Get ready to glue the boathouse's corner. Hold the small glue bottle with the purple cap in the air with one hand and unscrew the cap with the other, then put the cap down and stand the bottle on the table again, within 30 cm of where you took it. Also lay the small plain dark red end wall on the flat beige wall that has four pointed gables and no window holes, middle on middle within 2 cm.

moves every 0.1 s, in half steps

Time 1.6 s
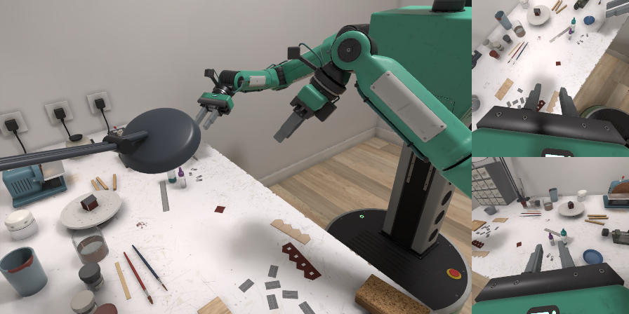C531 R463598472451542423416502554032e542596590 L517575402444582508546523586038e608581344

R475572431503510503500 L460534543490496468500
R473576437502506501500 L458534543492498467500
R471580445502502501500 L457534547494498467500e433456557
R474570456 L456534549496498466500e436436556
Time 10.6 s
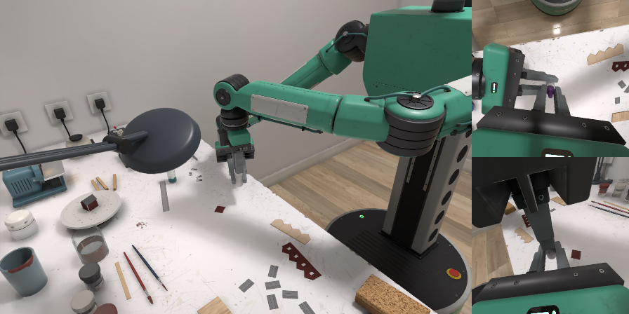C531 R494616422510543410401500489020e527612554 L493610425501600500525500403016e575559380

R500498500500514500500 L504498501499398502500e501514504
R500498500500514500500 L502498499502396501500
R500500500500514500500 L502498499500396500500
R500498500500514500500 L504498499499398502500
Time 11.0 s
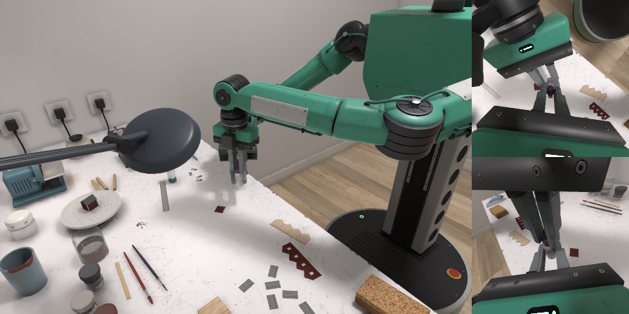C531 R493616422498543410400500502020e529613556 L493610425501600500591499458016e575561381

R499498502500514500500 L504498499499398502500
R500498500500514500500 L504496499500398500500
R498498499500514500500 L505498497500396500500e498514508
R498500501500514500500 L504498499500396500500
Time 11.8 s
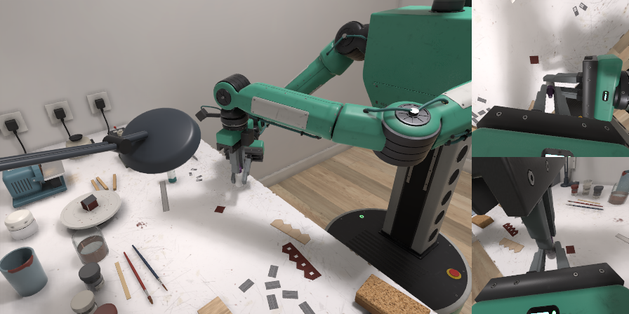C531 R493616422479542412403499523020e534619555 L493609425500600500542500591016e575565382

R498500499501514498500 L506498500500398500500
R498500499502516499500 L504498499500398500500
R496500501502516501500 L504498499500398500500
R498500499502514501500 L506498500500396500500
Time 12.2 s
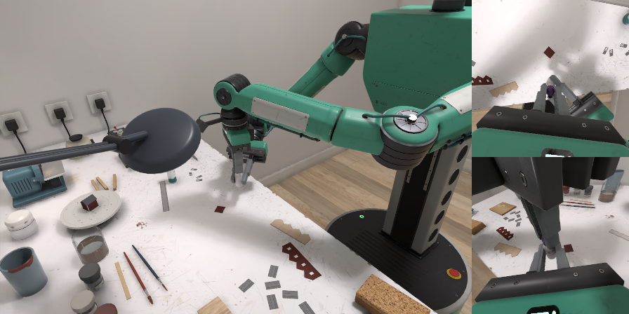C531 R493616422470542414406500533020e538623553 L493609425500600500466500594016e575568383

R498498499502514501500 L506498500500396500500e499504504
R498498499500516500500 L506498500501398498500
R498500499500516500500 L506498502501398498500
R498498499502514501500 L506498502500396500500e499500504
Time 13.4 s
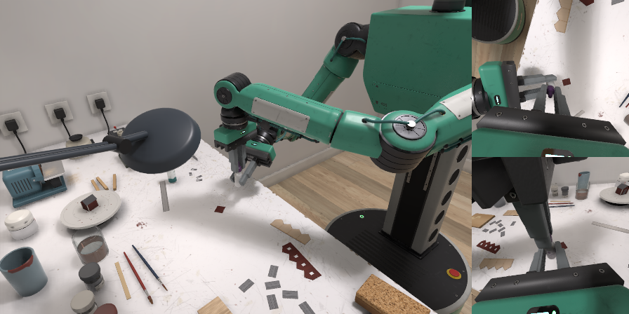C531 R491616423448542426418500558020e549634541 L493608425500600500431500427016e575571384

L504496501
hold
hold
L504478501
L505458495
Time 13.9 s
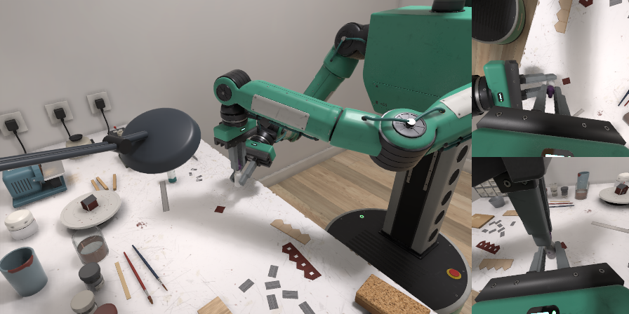C531 R491616423448543426418500558020e549634541 L493606425500600500431500428016e575570384

L510450471500508500500
L515460444500518500500
L518500432500526500500
R500498500 L517542436500532500500
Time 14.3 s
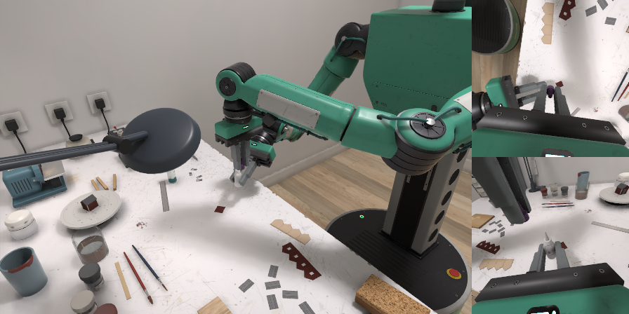C531 R491616423448543426418500558020e549634541 L496602413500600500421500439016e578567377

R485500509 L513572450501534498500
R466502520 L510584463500532500500
R440504532e469472533 L508590471500528500500
R419506541e461462539 L508588475500524500500
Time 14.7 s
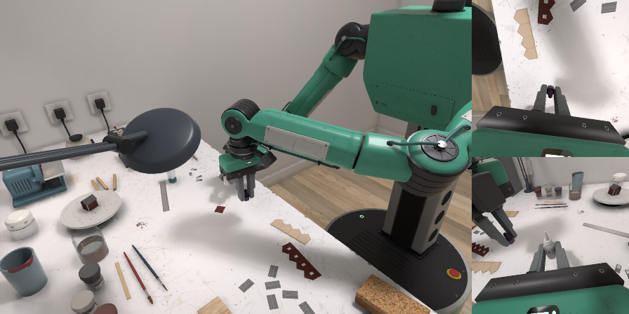C531 R484617427448543426418500558020e546631546 L497619406500600500410500457016e582575371

R410506545e461460537 L506576485500514500500
R410508545e464462534 L503560495499506502500
R411506547e465462530 L504544499
R412506545e467462524 L502528499
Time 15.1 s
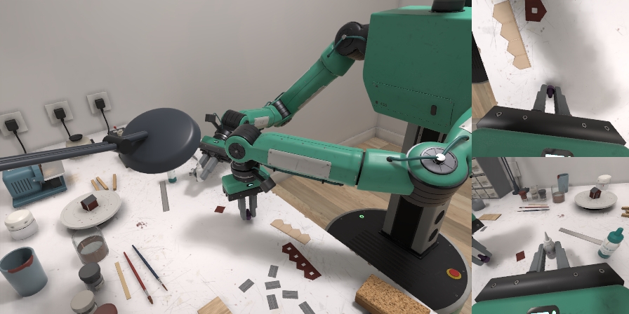C531 R461619438448542426418500558020e538622554 L498634404500600500407500463016e585581371

R414512544e468462521 L502514499
R421518541498502499500e471466515 L502506499
R454528527e488486505 L502502499
R487536509
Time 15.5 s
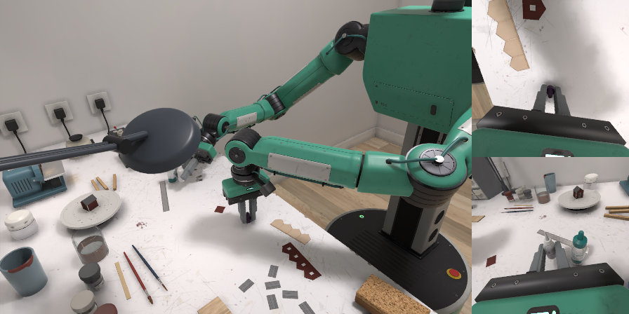C531 R447625445448542426419501558020e532616557 L498636404500600500407500463016e585583371

R502524501
hold
hold
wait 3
R503496497
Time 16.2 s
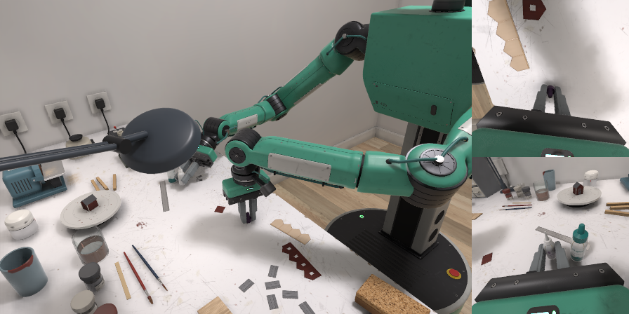C531 R447627445447542426419501558020e533617557 L498636404500600500407500463016e585583371

hold
hold
hold
L504500501
L504502501
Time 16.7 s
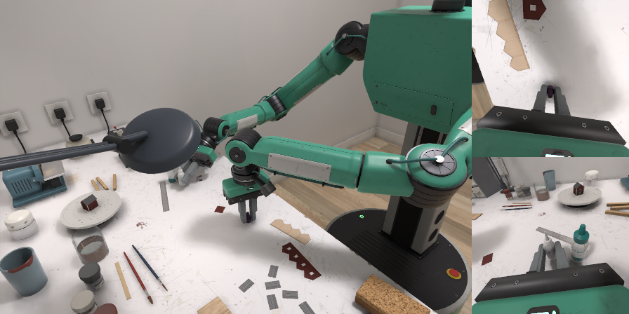C531 R447627444447542426419501558020e533617557 L498636404500600500407500463016e585583371

hold
R502498499
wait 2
L502500499500500500522
L502498499
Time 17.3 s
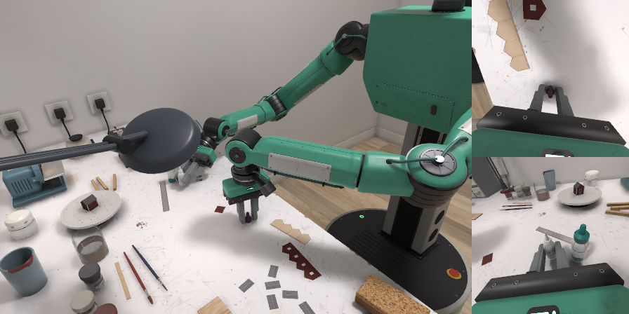C531 R447627444447542426419501558020e533617557 L498636404500600500407500463034e585583371

hold
L502492501
R504504501 L502472501
R503514503 L504450501
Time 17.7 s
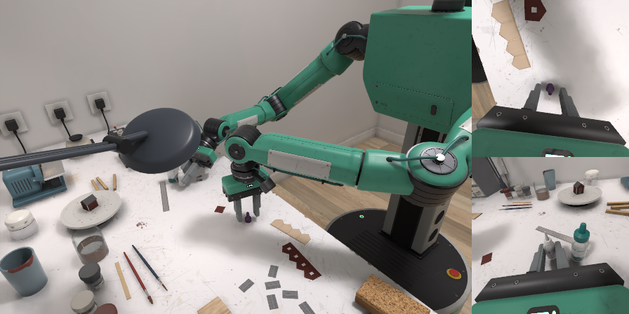C531 R447629444447542426419501558020e534617557 L498632404500600500407500463038e585582371

R503514503 L504442499
R502510501501498502500 L502446499
L502464499
hold
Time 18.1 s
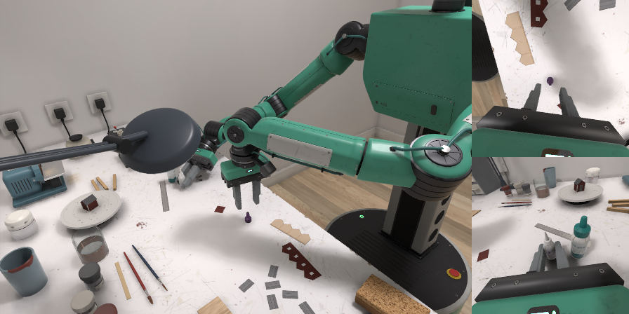C531 R447631444448542426418500558020e534617557 L498623404500600500407500463038e584577369

hold
hold
hold
R502498501500502500512
hold
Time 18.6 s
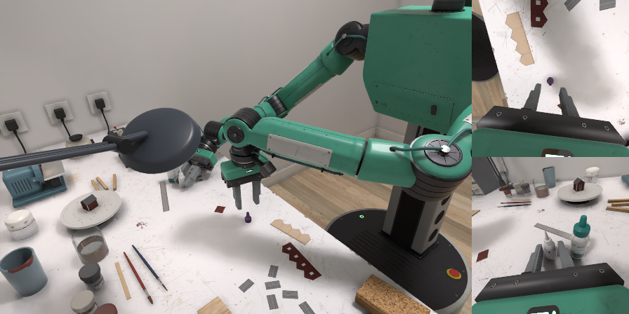C531 R447631445447542426419500558032e534618557 L498623404500600500407500463038e584577369

R502498499500500500500
hold
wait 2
R513486514 L502480501
R524476527 L507464498
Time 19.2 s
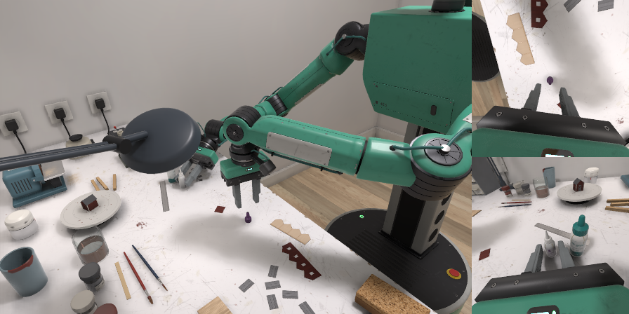C531 R447630446447542426419500558032e535617558 L498622404500600500407500463038e584576369

R537460532507498498500 L527454484499500504500e515496473
R543450524514496493500 L550456468496500509500
R538452497521494489500 L564466455493500511500
R530458473527494484500 L569476450493500511500
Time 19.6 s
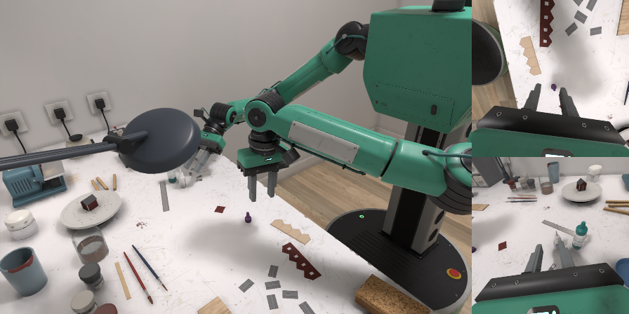C531 R456620449453554431417498555032e533612564 L509612397493600496407492464038e591576358

R524460463529494483500 L571480448493500513500
R523462460531492485500 L573480451493500513500
R525460461531492485500 L573478451493500511500
R527460461529492485500 L573478451491500510500
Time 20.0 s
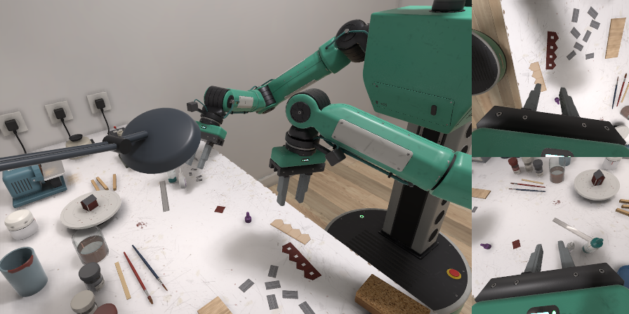C531 R461613440464574443413496550032e521606552 L524608386484598490408481464038e606577343

R524466463529494485500 L573480451491500512500
R524478463529494483500 L573480451493500513500
R526498463529492483500 L573478451493500511500
R526518463529492485500 L573478451493500511500
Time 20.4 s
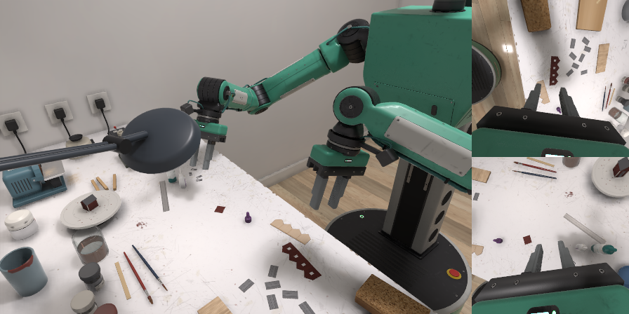C531 R465610433475587457411496545032e512599536 L538604376476596484410472466038e623577332

R526530465531492485500 L573478451493500513500
R526534465531494485500 L573478451491500512500
R526536465529494485500 L570478452491500510500
R523536467529492485500 L570480452493500511500
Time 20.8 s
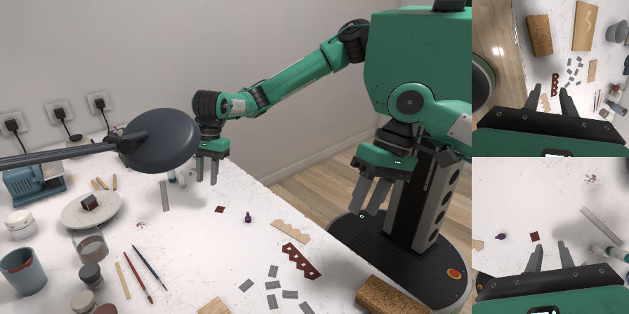C531 R471619424489597480408497538032e509596520 L555599364466591478414460468038e643575324

R523536467529492485500 L572478453493500513500
R525534467528494487500 L570478454493500513500
R521526476521494489500 L555482465494500509500
R512518485514496493500 L537488477495500505500
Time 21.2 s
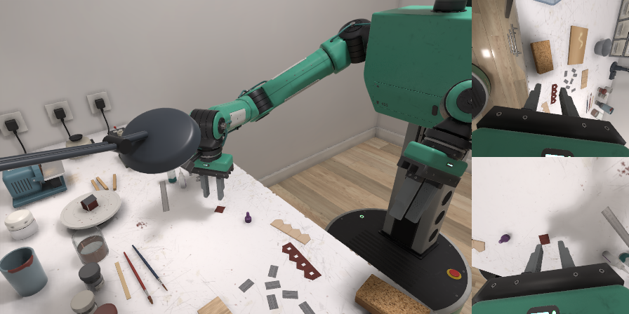C531 R476626418499600498406499533032e510593504 L569595355458587473418452471038e664572320

R505510495507498496500 L517492490
hold
R499498502
hold
hold
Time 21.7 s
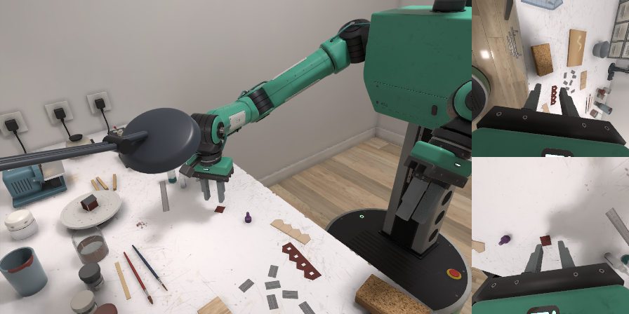C531 R476627417500600500405500533032e510592502 L570595354458587473418451471038e667571320

hold
hold
R498500506 L499498504
hold
hold
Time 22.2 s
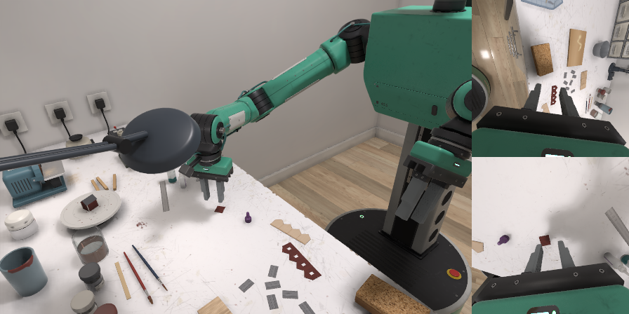C531 R475627418500600500406500533032e510592502 L570595354458587473418451471038e667571320

hold
R508506500500498500497
R517516498500496500500
R517528498499496502500
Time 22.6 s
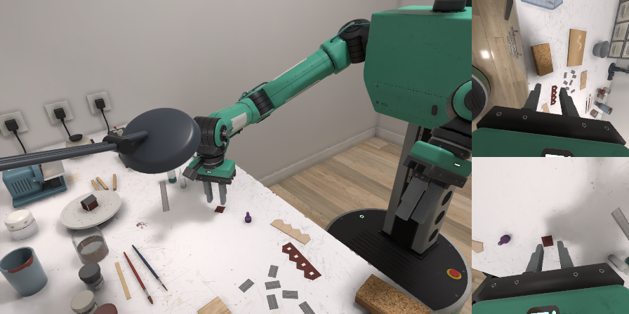C531 R478630417500600500405500531029e510593502 L570595354458587473418451471038e667571320

R513536497499496502500
R508532500
R504522501
R501512502
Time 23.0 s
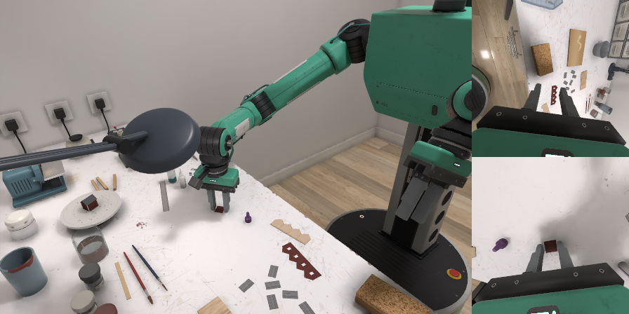C531 R479636417499600500405499530029e512596503 L570595354458587473418451471038e667571320

R501510504
L499500502
hold
hold
hold
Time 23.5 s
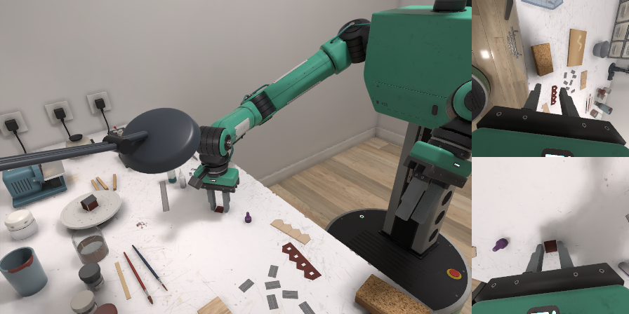C531 R479636417500600499405500530029e512596503 L570595354458587473418451471038e667571320

R501510502500498500494
hold
R499510504502500501500
hold
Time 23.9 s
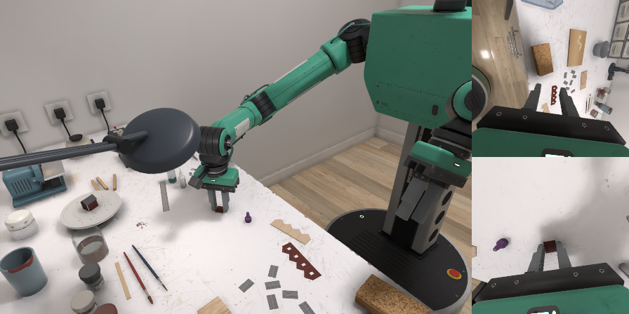C531 R479636417500600499404500529024e512596503 L570595354458587473418451471038e667571320

hold
hold
R501488504
R501464502
R509440498500502500500e485468494
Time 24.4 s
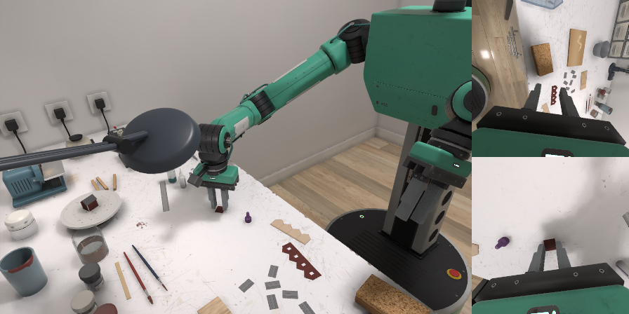C531 R479633417500600500404500529023e511595503 L569595354458587473418451471038e667571320

R513444497e483464495
R509470498
hold
R499500502
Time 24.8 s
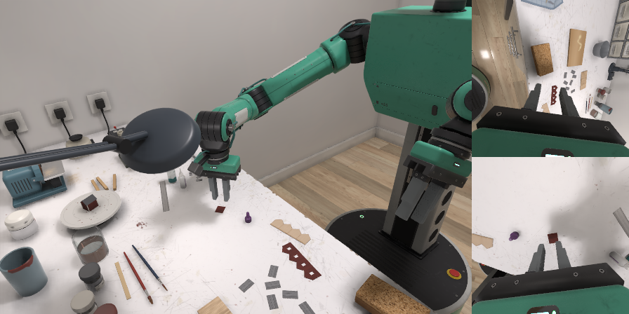C531 R481625416500600500405500530023e509590503 L570595354458587473418451471038e667571320

R501498502500500500506
R497500503500498500500
R490504506
R492514506500498500500
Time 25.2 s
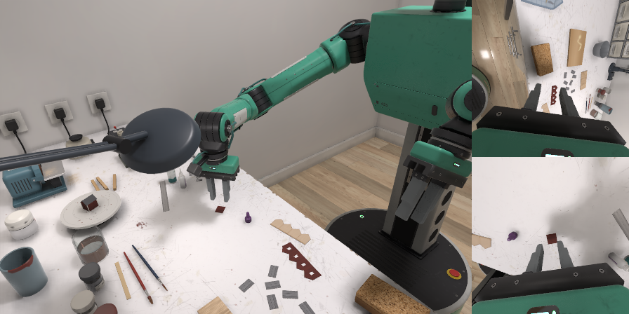C531 R480626416500600500404500529029e509590503 L570595354458587473418451471038e667571320

R497522505
R501530502
R501536502
R501534502
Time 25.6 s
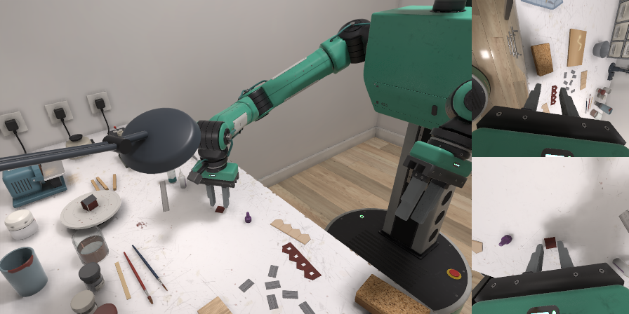C531 R479633417500600500404500528029e509593504 L569595354458587473418451471038e667571320

R499524502
R501514502
R501508502
R501510502
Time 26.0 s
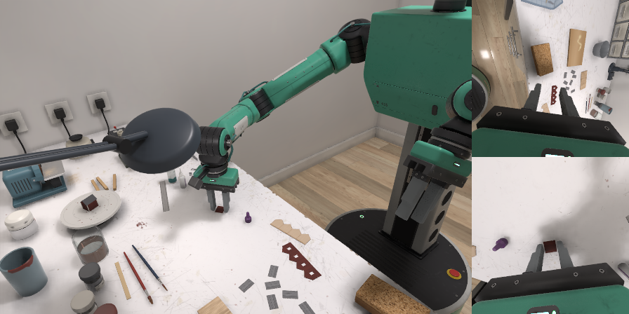C531 R479636417500600500404500529029e510594504 L570595354458587473418451471038e667571320

hold
hold
R501510502502500501494
hold
hold
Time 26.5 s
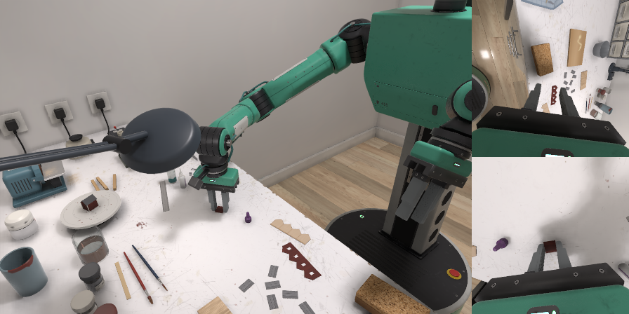C531 R479636416500600499404500528024e510594504 L570595354458587473418451471038e667571320

hold
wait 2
R508510508500504500500
R517510515500510500500
R527510522502516501500
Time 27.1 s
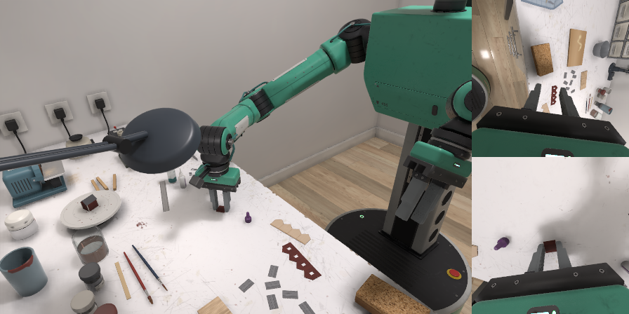C531 R480636417500600499405501532024e510595505 L570595354458587473418451471038e667571320

R534510528502520501500
R538510529502522501500
R538510529502522501500
R538508529502522501500
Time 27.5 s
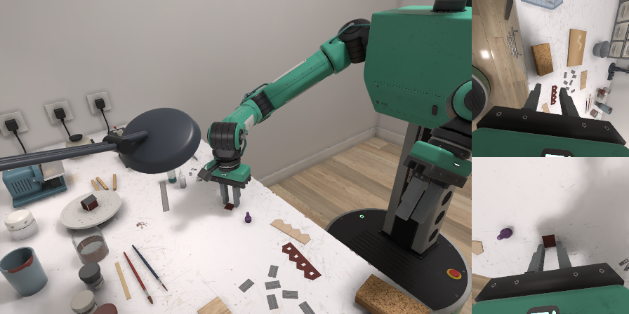C531 R488636423500600499411500546025e511598512 L570595354458587473418451471038e667571320

R540508529502522499500e500504531
R540508529502522499500e498500532
R539508531502520501500e498500531
R527508522502512501500e499500518
